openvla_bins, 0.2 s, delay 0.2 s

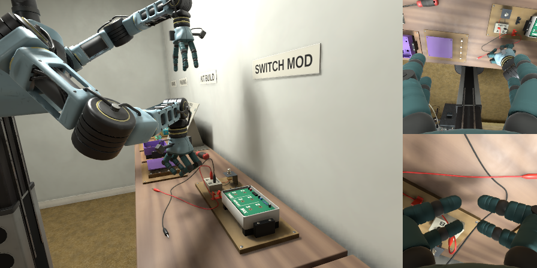R -62 138 756, 8 98 20, -77 -7 64, 17, tips 19 -17 109, 19 16 109, -19 17 109, -19 -17 109. L -60 -253 858, 7 98 21, 37 16 -91, 112, tips 19 66 131, 19 -66 131, -19 -66 131, -19 66 131. Base. Camera 361, -7 -98 -21

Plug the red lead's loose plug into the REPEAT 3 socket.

120 129 132 126 85 120 39 128 128 128 128 128 128 128 128 128 128 128 128 128 128 128 128 128 128 255 128 128 128 128 128 128 128 128 128 128 128 128 128 128 128
